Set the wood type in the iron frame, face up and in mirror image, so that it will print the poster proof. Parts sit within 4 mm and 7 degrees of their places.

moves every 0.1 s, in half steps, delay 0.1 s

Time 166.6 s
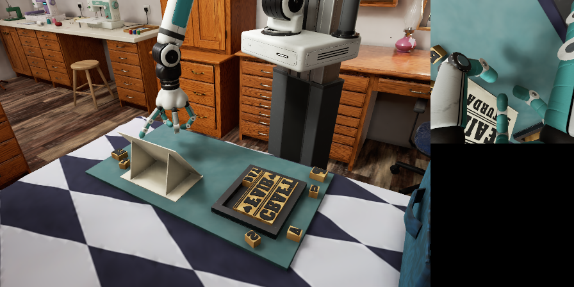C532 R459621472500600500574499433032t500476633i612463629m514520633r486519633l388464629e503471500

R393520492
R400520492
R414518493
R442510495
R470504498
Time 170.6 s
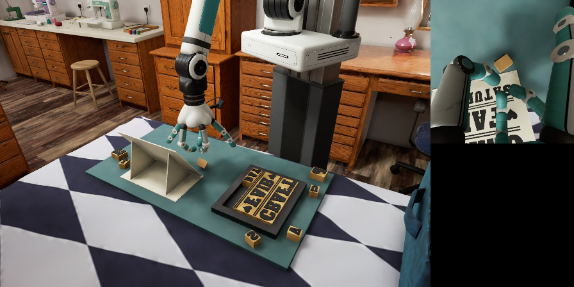C532 R485621438501600492477493403019t500482631i601467639m512514632r489513631l395465636e515471485

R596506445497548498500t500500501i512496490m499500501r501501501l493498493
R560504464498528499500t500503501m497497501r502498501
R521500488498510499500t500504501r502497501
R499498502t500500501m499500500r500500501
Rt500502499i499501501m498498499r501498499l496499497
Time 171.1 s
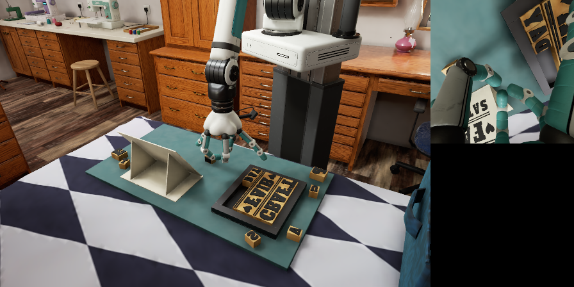C532 R501623429499600491451491413013t500485632i611463630m509512633r491512633l392465634e526471478

Rt500501500i501500500m499499500r501499500l495499495
Rt500502499i500500501m499498499r501498499l496499496
R498498506500502500500t500499500m501500500r500500499
R494496515t500495500i499500500m503504500r497504500
R483498537506508499500t500491501i500500499m506508501r494508501
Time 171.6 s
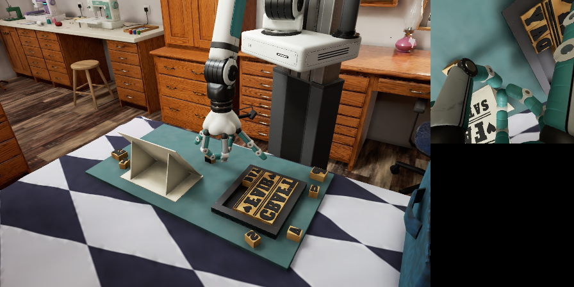C532 R500623430500600491450492414013t500485632i611464631m509512632r492511632l388464630e525471478

R470500562508514499500t500491501i503499498r494508501
R463510577510518500500
R460518580510518500500
R470520562508514499500i501500499
R483514537506508499500
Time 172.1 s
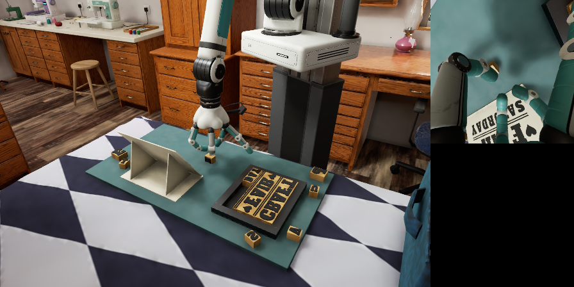C532 R492626447500600498439499421031t500476633i613463629m514519633r486519633l388464629e518471483

R494506518
hold
hold
R499504502
R499514502
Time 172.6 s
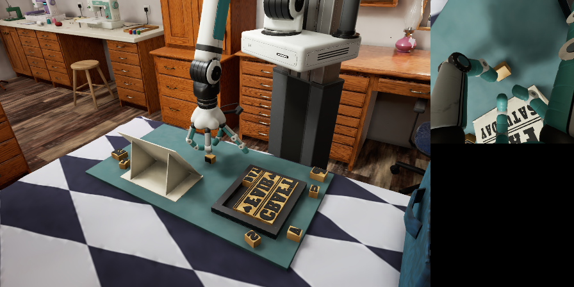C532 R491627449500600500438500422032t500476633i612464629m514519633r486519633l388464629e517472483

R497528500
R497536500
R499532502
R500520503t500502500m498498500r501499500
R500508503t500506500m497495500r503496500
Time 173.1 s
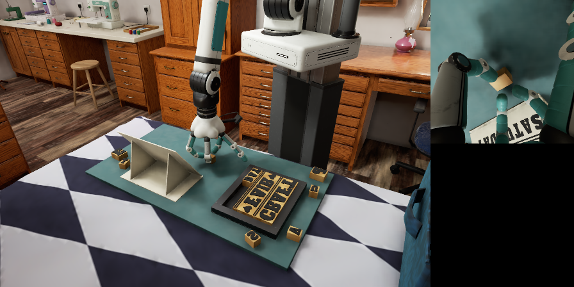C532 R490635449500600500438500422031t500476633i612464629m514519633r486519633l388464629e514478479

R502502501t500509500r505493500
Rt500505500m497495500
Rt500500499m499499499r501500499
R500500503t500502498i498500502m497497497r502498497l502500502
Rt500503497i495502505l504501504
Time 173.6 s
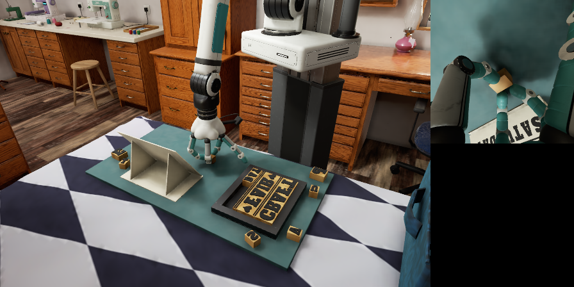C532 R490636449500600500438500422023t500480633i612464629m512516634r488516634l388464629e514478479

Ri494502505l506502505
Rm499497498r501498498l506502505
R500496503t500502499
R500490503i496501503m500497498r500497498l505502504
R502476501i496501503
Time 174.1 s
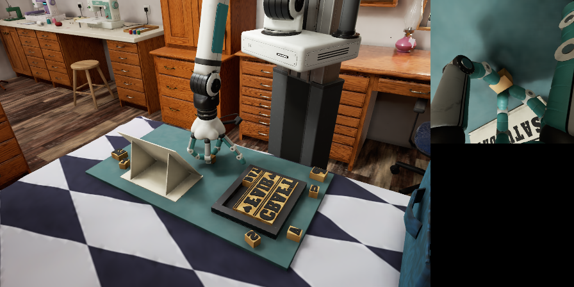C532 R490635449500600500438500422023t500481633i606466635m511516633r489517633l394466635e514478479

R503460502
R515454496500498500500
R536458487
R561466477500496500500
R585476470500494500500
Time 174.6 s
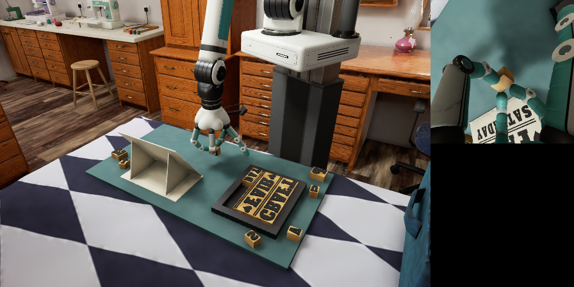C532 R496626447500600500439500421023t500481633i603467638m511515633r488515632l398467638e519471482

R600486463500492500500
R604496461500492500500
R597502464500492500500
R586506468498494499500
R566506476498496499500t500503498i498501501r502499499l501500501
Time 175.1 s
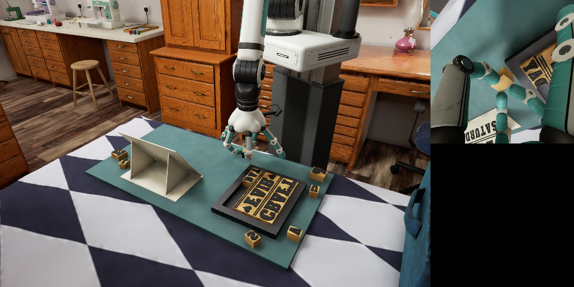C532 R521624437499600500444500417023t500481633i602467638m511515633r488515632l398467638e534468476

R539504486l502500501
R518500496500498497500l501500500
Rr501499499l499500499
R502498501i501500500l499500499
hold
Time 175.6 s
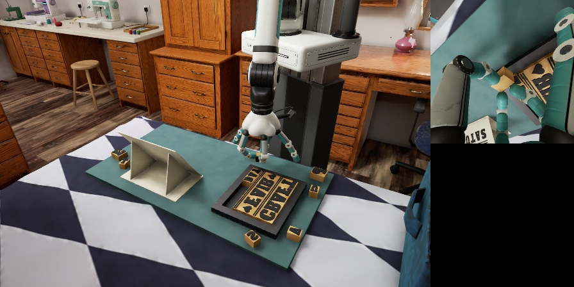C532 R528625434500600500446500416023t500481633i601467638m512515633r488516632l399467638e540469474

hold
R500500503
R500502503
R500510503
R500516503
R500520503
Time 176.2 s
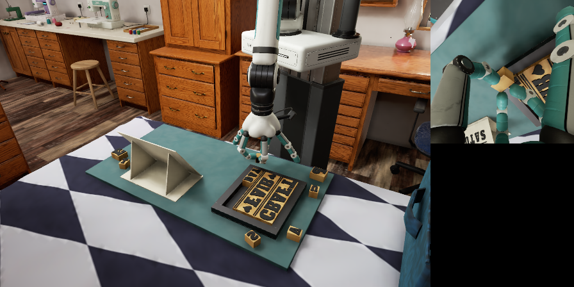C532 R529626433500600500446500416023t500481633i601467639m512515633r488516632l399467638e540470473

R500520503t500502499m499499499
R500514503t500501500r500499500
R500508503499500502500t500499500m500501500r500501500
Rm501501500r499501500
R500500503t500498500r499502500
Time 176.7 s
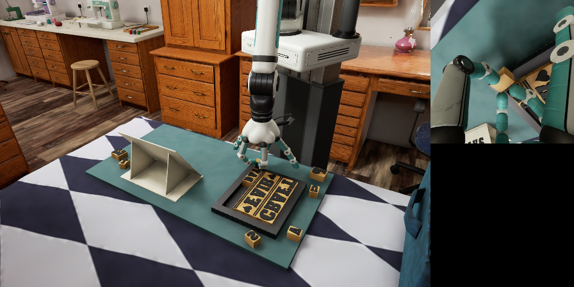C532 R528631433500600500446500416022t500481633i601467639m511515633r489516632l399467638e539473470

Rt500498500m502501500r499502500
Rt500496500m502503500r498503500
R500494503t500494500i505498496m504506500r496505501l495498496
R500488503t500491500i508497494m505508500r494508501l492497494
R500474503t500492500i509497493m505508500l492497494
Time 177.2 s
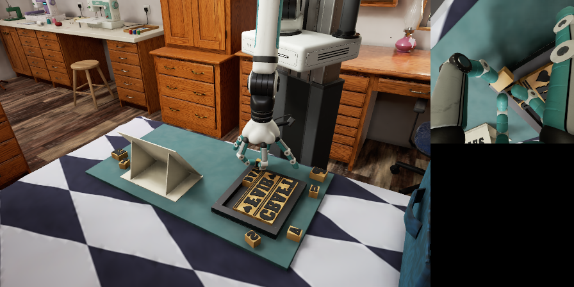C532 R528631434500600500446500416031t500476633i602467638m514518633r486519632l398467638e539473470

R500462503i507498494l493498495
R500456503l496499496
R502458501i502499498l497499497
R502468501i503499497
R500482503
